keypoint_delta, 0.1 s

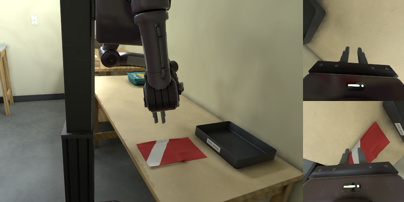R 79 450 935, 23 97 -9, 89 -25 -37, 26. L 170 449 1153, 22 97 -9, -90 24 37, 26. Base. Camera 1346, 3 36 93, 100 -9 0

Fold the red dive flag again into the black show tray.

R499500500501500499501500499 L500500500 B505496514
